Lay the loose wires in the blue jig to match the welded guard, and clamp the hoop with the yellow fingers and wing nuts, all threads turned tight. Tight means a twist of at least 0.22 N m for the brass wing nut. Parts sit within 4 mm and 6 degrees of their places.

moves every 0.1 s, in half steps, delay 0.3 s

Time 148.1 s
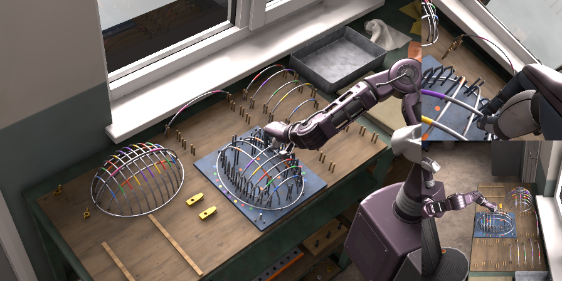C547 R551784504487598515440480578000t513532605i514545606m505537556r492535550l482535545e628714499

R500510500
R498508499
hold
R500502497
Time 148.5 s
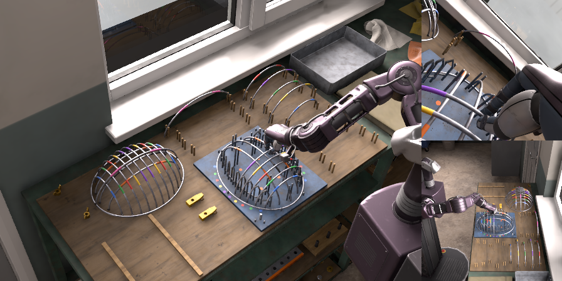C547 R552787505487598515440480578000t513532605i514545606m505537556r492535550l482535545e629718502

hold
Rt500508498i501493498
hold
Rt500504499i501496499
Rt501500500i500499500
Rt500498500i499502500
Rt500496500i499504500
Rt500493499i499511500m500500502r500500501l500500501
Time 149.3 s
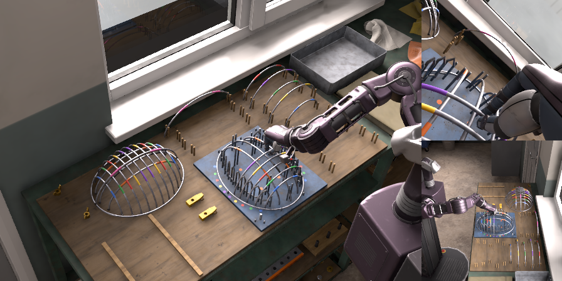C547 R552787505487598515440480578000t513531605i514546606m505537556r492535550l482535545e629719502

Rt500493499i499513499m500500504r500500502l500498502
R500486497t500498499i500506498m500500505l500499503
R500462497i500500499m500500502r500500502l500500501
R512448517m500500502l500500501
R532452552501502498500r500500502l500500501
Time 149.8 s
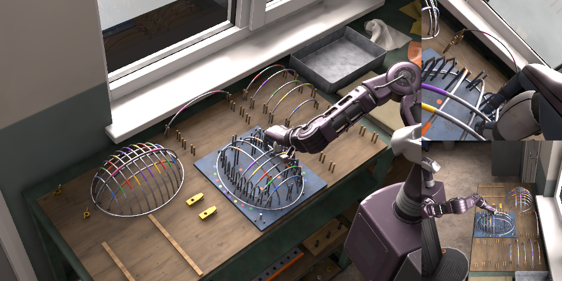C547 R552787505487598515440480578009t513524604i513555606m505537559r492535551l482533546e629718502

R552470587501504498500e578492510
R564488608500506500500t499501501i500499500m500500501r500500502l500500501e582506513
R568500616500506500500l500500501e581518515
R568504616500506500500r500499502l501499502e572524513
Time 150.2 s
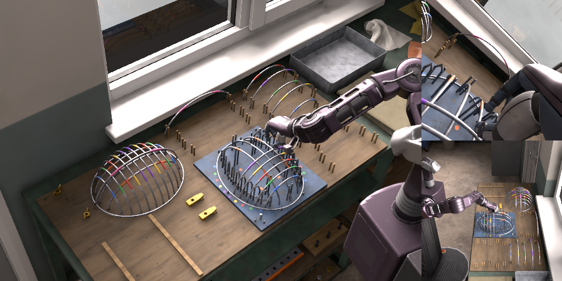C547 R556778511488598516441480578007t513525604i513553605m505537561r492535553l482533548e639714502

R568506616e565524509
R568504616502506501500e555524506
R566504614502506501500e546528507
R566504614501506498500e539542512
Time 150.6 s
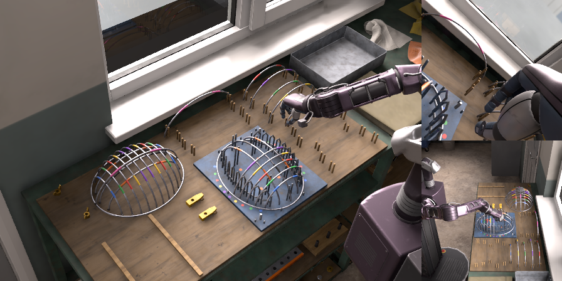C547 R570778535488598516444481580006t512526605i513553605m505537562r492534555l482533550e654718504

R564512610501506498500e531544513
R559528601e515542513
R546540577502504501500
R526550544
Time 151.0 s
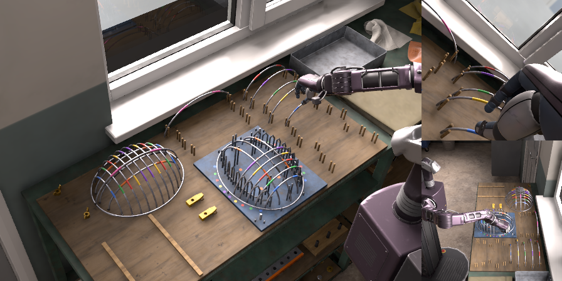C547 R583780558489598516447481582006t512526605i513552605m505537562r492534556l482532550e662726506

R509542515
hold
R500504497
hold
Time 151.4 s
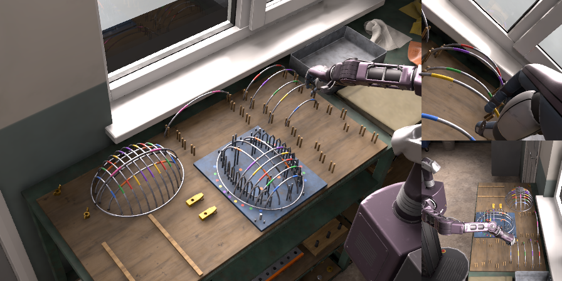C547 R591788572489598516449480584006t512526605i513552605m505537562r492534556l482532550e662733508

hold
R497516497
R497534497
R497544497
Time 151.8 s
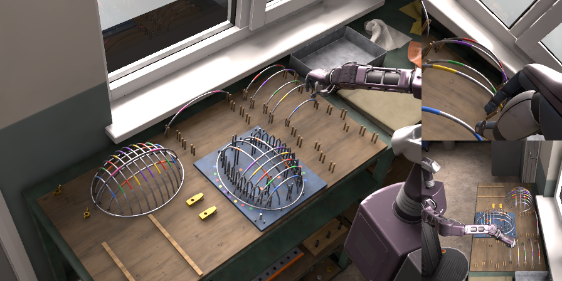C547 R592790572489598517449480584006t512526605i513552605m505537562r492534556l482532550e662733509

R497540497
R497524497
hold
R500500497
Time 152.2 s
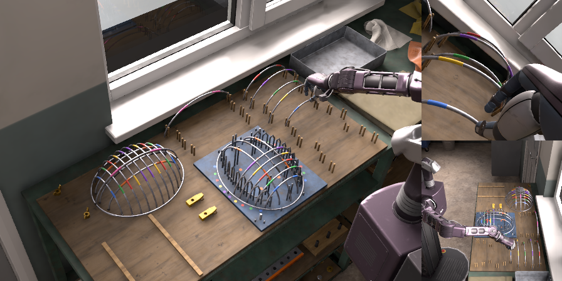C547 R591796572489598517449480584006t512526605i513552605m505537562r492534556l482532550e662737510

hold
hold
Rt500506499i500495500
hold
R498500499t500506500i500495500
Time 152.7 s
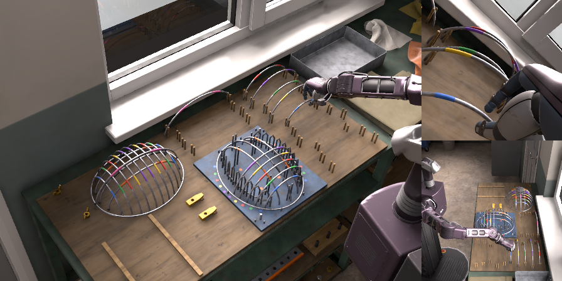C547 R591799572489598517449480584006t512526605i513552605m505537562r492534556l482532550e661738510

Rt500504500i501495500
Rt500504500i501495500
Rt501502499i501496499
Rt501505498i501494497m500500498r500500498l500500498
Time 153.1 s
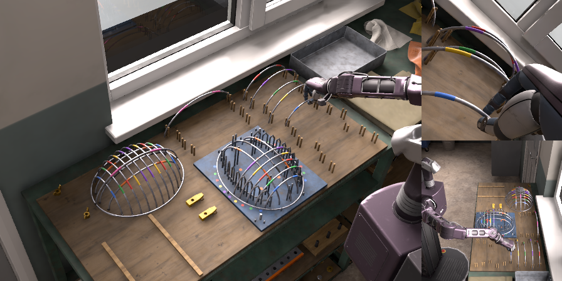C547 R591799572489598517449480584000t512532605i513548606m505537562r492534556l482532550e661739510

Rm500500497
Rt501508498i501493498r500500497
Rm500500497l501500498
Rr500500498
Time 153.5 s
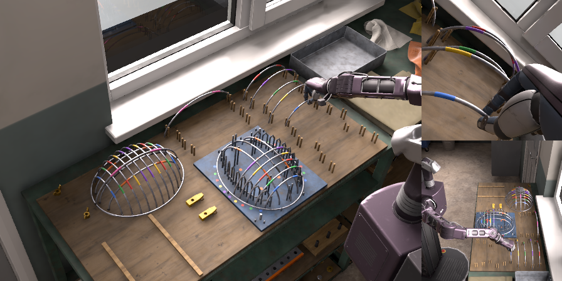C547 R591799572489598517449480584000t513533604i514546605m505537560r492534554l482532549e661739510

hold
Rm500500498r500500498l500501499
hold
R498492496
R498484496
R500470497r499501499l500501499
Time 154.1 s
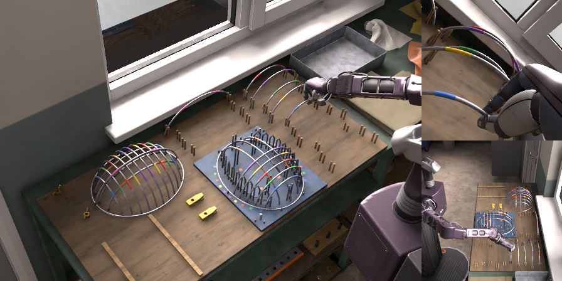C547 R591799572489598517449480584000t513533605i514546606m505537556r492534551l483533546e661739510

R500454497e508486496
R500446497
R498452496
R498466496
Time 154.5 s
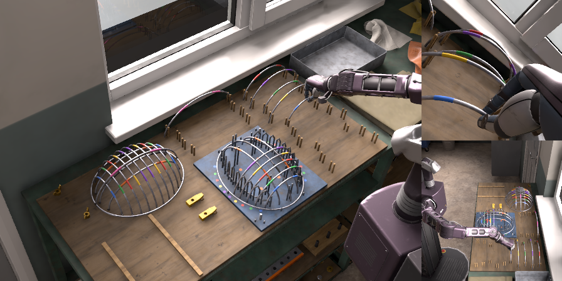C547 R591794572489598517449480584000t513533605i514546606m505537556r492534550l482534545e662736509

hold
hold
R498498499
hold
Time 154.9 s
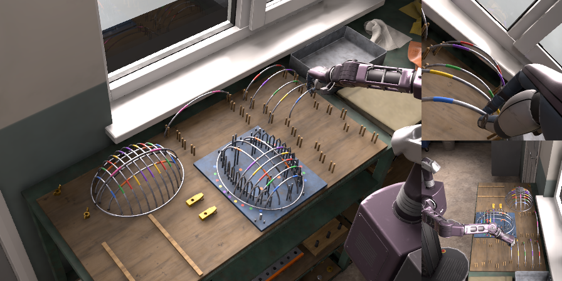C547 R591787572489598517449480584000t513533605i514546606m505537556r491534550l482534545e663734509

R497494497
R498476496
R498450496
R494418492
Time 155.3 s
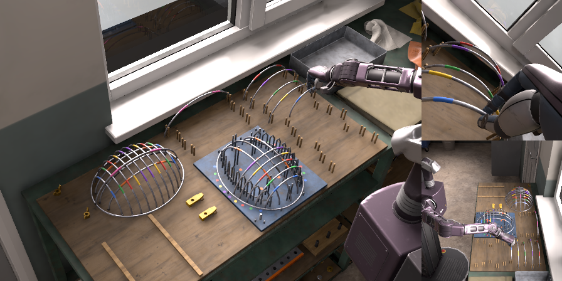C547 R591787572489598517449480584000t513533605i514546606m505537556r491534550l482534545e663734509

R481400482e490450487
R446414455e469446487
R414444431500498497500
R392474414
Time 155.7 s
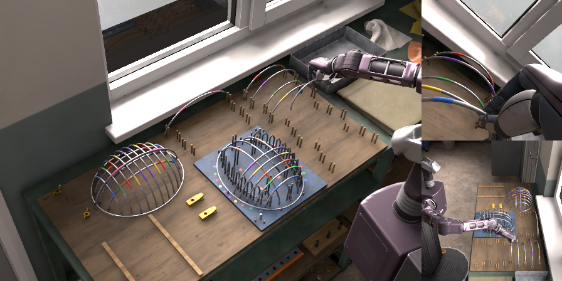C547 R590773571489598517449480584000t513533605i514546606m505537556r491534550l482534545e663727507

R389490411
R387498407e418474489
R387500407e409476485
R389500408e407482480
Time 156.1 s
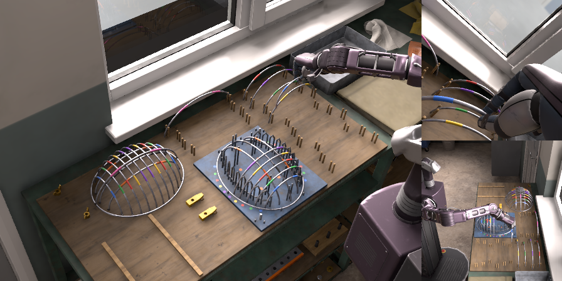C547 R571766556490598517448481583000t513533605i514546606m505537556r491534550l482534545e651720505

R388502410e403492477
R391514412e401500473
R399534419e406512472
R428568440502498501500e426532486
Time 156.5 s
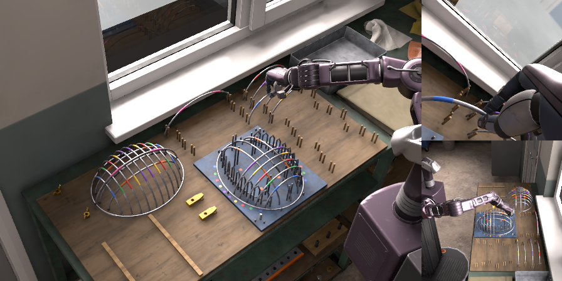C547 R549766538490598517448481583000t513533605i514546606m505537556r491534550l482534545e632716502

R463590467e455546501
R489588488e477544509
R498564496499500502500e486532507
R500534497
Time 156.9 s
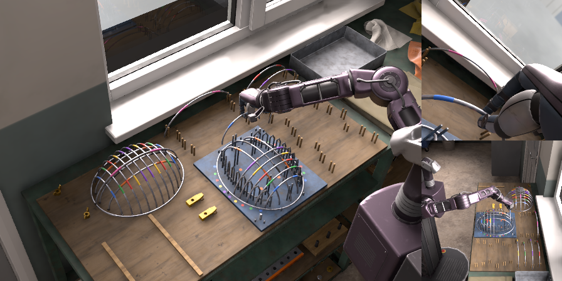C547 R533778526490598517448480583000t513533605i514546606m505537556r491534550l482534545e617722499

R501512496
hold
hold
hold
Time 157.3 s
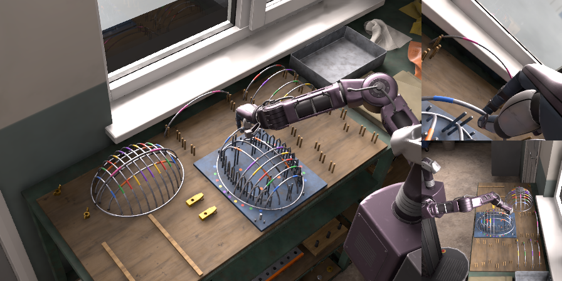C547 R533787526489598516448480583000t513533605i514546606m505537556r491534550l482534545e615726499

hold
R503498503
R506498505502502501500
R506510502
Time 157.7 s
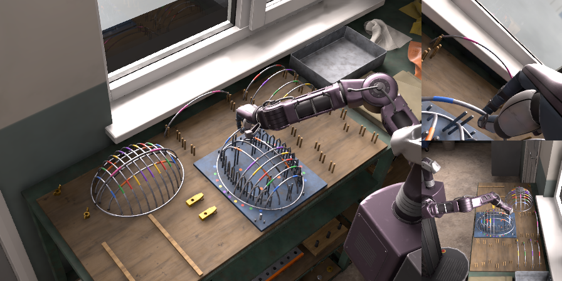C547 R533787526489598516448480583000t513533605i514546606m505537556r491534550l482534545e615726500

R501522498e499520507
R500530497e501532511
R500528500e501532511
R506526502t502507498e507526511
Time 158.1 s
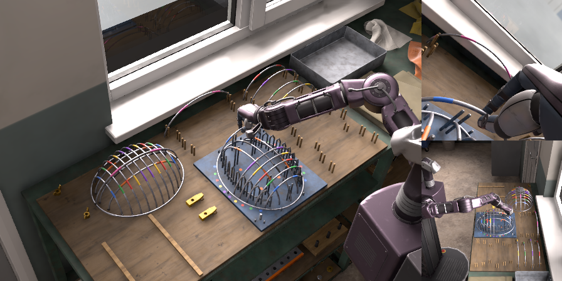C547 R534789527489598517448480583000t513533605i514546606m505537556r491534550l482534545e616728500

R509522505e506516508
R509516502
R504512501
R501508498
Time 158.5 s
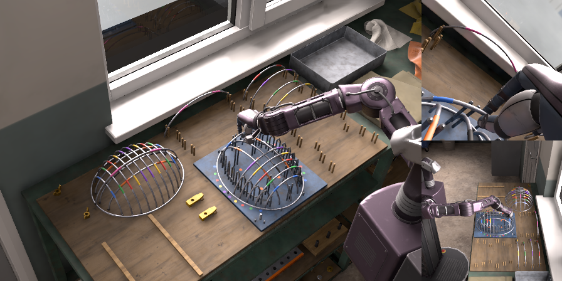C547 R535794528489598517448480583000t513533605i514546606m505537556r491534550l482534545e616733503

R500506497
hold
hold
hold
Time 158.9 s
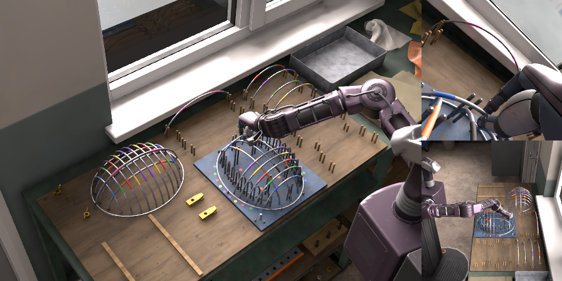C547 R535797528489598517448480583000t513533605i514546606m505537556r491534550l482534545e617734503

Rt501503499i500497499
Rt500499500i500499500
Rt500498500i500502500
Rt500496500i500504500
Rt500493500i499507499m500500502r500500501l500500501
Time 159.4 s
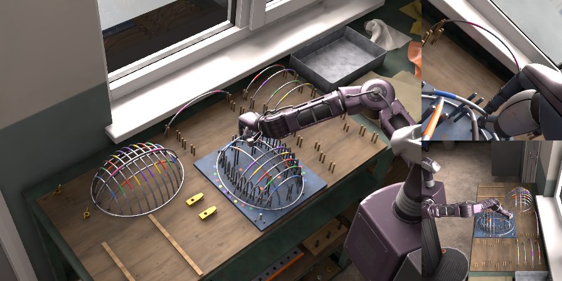C547 R535797528489598517448480583000t513533605i514546606m505537556r491534550l482534545e617734503

Rt500495500m500500504r500499503
Ri499503500m500500504r500499504l500500502
Rm500499503r500500504
Rm500500502r500500502
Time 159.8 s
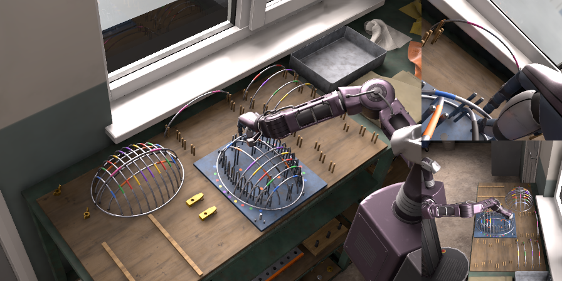C547 R535797528489598517448480583005t513527605i513552605m505537558r491534551l482534546e617734503

Rm500500502r500500502l500500501
Rr500500501l500500501
hold
R498486499
R498462499l500499501
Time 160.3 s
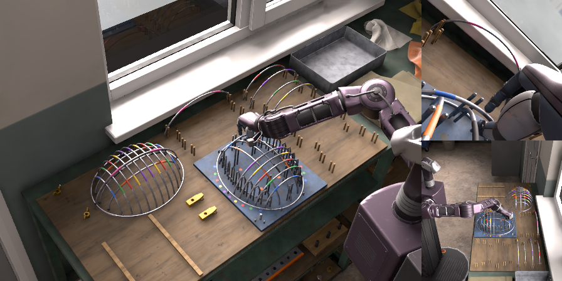C547 R535797528489598517448480583006t513526605i513553606m505536562r492534555l482534548e617734503

R506434505
R514410517503500500500
R533420545l501500501e541458503
R553454577502500501500l501500501e557480513
R569488601503500503500e565504522
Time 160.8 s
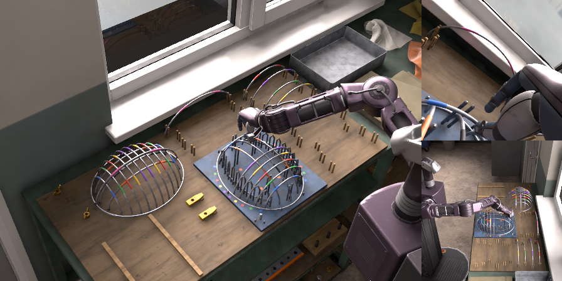C547 R536788529489598517448479583006t513526605i513553606m505537562r492534555l481533549e620728503

R577500611e566516524
R579500612504500501500e560520521
R576498609503500503500e553522518
R573500607505500504500e543524514
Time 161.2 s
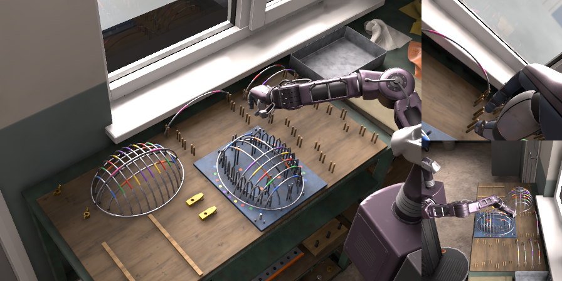C547 R547780545488597519448477583006t513526605i513553606m505537562r492534555l482533550e631727506

R576500609
R573502607504502501500
R572506604504502501500
R556518583504500501500
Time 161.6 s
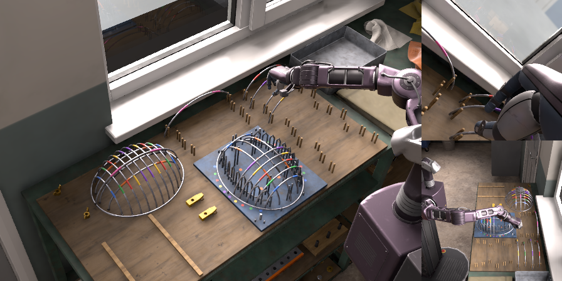C547 R562780568486597521449475582006t513526605i513553606m505537562r492534555l482533550e641732509

R538530552504500501500
R518530525
R506516508
hold
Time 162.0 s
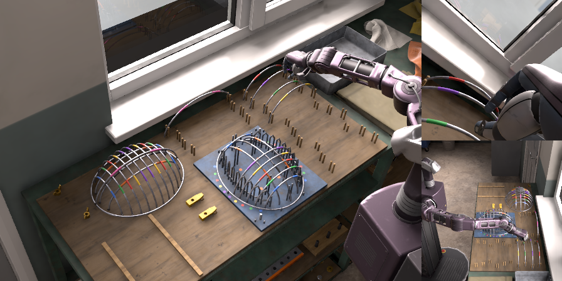C547 R575783587485596522449473582006t513526605i513553606m505537562r492534555l482533550e641741511

hold
hold
hold
hold
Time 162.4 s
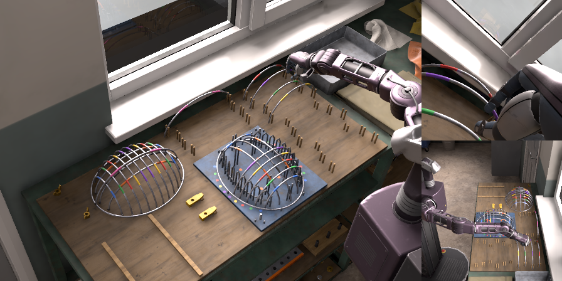C547 R577786589485596524450472582006t513526605i513553606m505537562r492534555l482533550e641743511

R498498496
hold
R498498496
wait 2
R498516499
R498534499498500499500
R498544499
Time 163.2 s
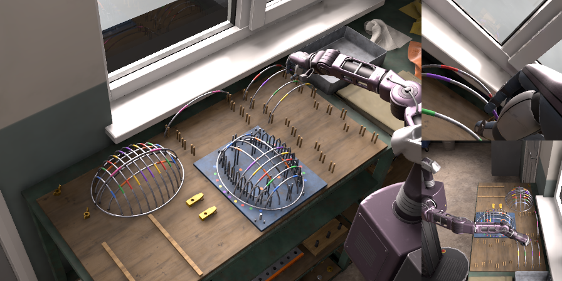C547 R577786589485596524450472582006t513526605i513553606m505537562r492534555l482533550e641743511

R497540497
R500524497
hold
R500500497
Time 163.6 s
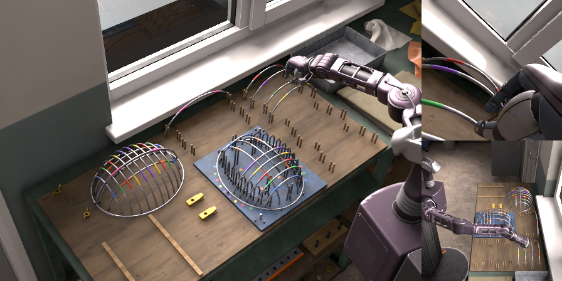C547 R577792589486596523449473582006t513526605i513553606m505537562r492534555l482533550e640747511

hold
hold
Rt500506500i501493500
hold
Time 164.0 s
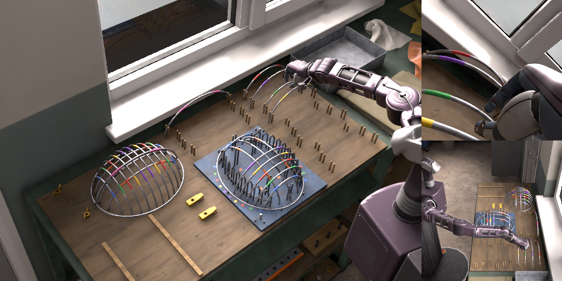C547 R577795589486596523449473582006t513526605i513553606m505537562r492534555l482533550e640748511

Rt500506500i501492500
Rt500506500i501494499
Rt499502499i500497499
Rt500507497i501493497m500500499r500500499l500500499
Rm500500497r500500497l500500498
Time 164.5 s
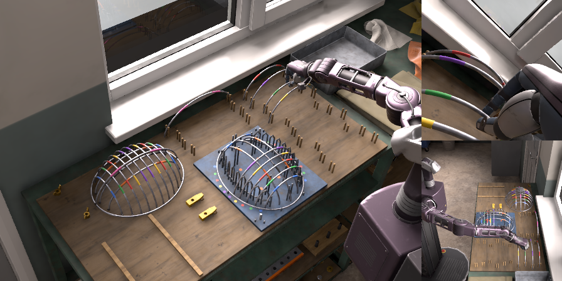C547 R577795589486596523449473582000t513531605i514547606m505537562r492534555l482533550e640748511

Rt501508498i501492498
R498492496t501507498i501493498m500500497l500500498
R498482496m500500497r500500498l500500498
R500468497e501480498
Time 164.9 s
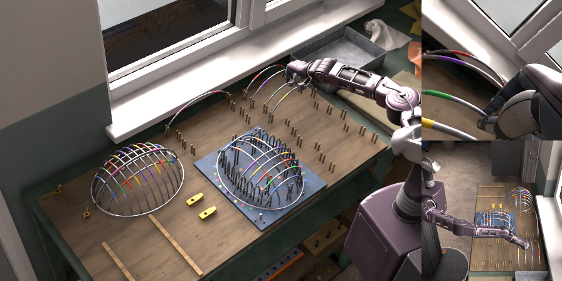C547 R577795589486596523449473582000t513532604i514545605m505537560r492534554l482533548e640748511

R500454497e501474498
R500448497i501496498m500500499r500501498l500501498e501476498
R498452496e501480498
R500466497e498484499
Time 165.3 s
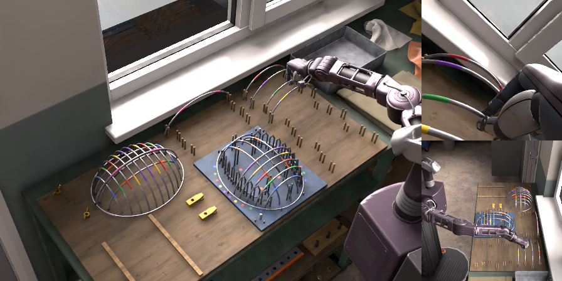C547 R577791589486596523449473582000t513530605i514543605m505537557r492533552l482534546e640745511

hold
hold
hold
hold
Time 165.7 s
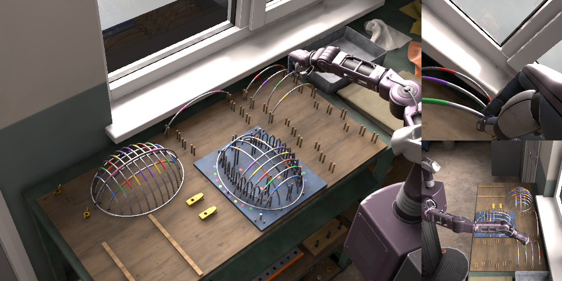C547 R577783589486596523449473582000t513530605i514543605m505537556r492534550l482534545e640741511

hold
R498476496
R498452496t502510497i500497499r500501500
R496420492
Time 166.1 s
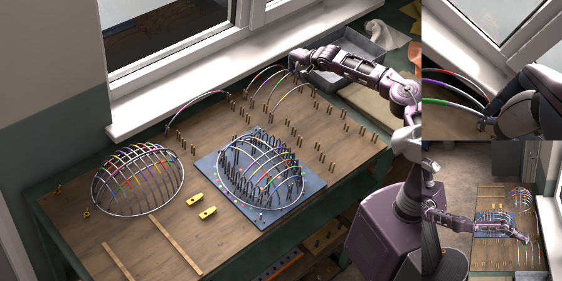C547 R577783589486596523449473582000t513530605i514543605m505537556r492534550l482534545e640741511

R491406482
R471412453498500499500
R453436419e510434482
R439464395498502499500e508434481
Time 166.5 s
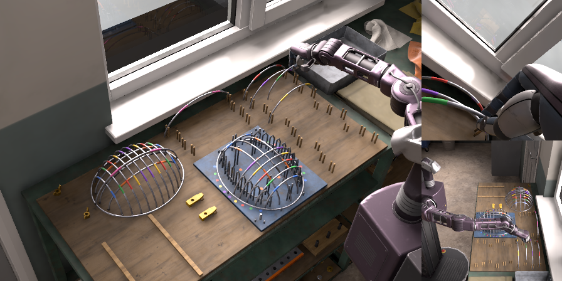C547 R576772589486596523450473582000t513531605i514543605m505537556r492535550l482534545e640735510

R434486386498502499500e497442479
R431498383497502497500
R429500385497502497500
R429500382
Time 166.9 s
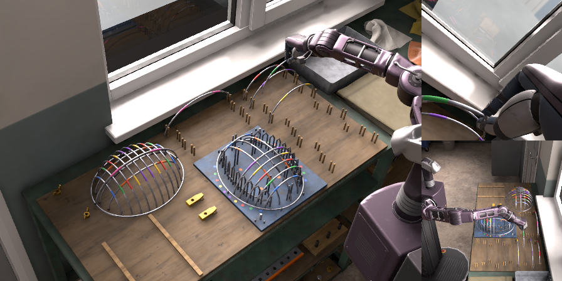C547 R567761573486597522450474583000t513531605i514544606m505537556r492535550l482534545e641723506

R429500382498502499500
R431498383497502497500e445468470
R431502386497502497500e439472467
R436520390e436482468
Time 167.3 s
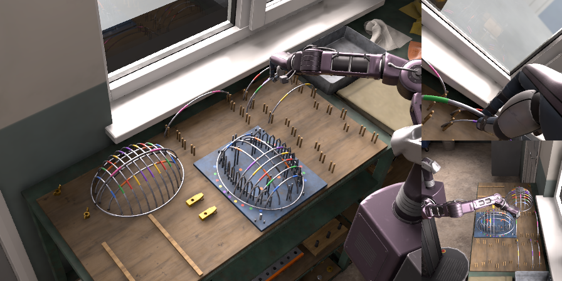C547 R553761550488597522451475583000t513531605i514544606m505537556r492535550l482534545e634716502

R442542400497502500500
R460570433
R478588467
R493582489
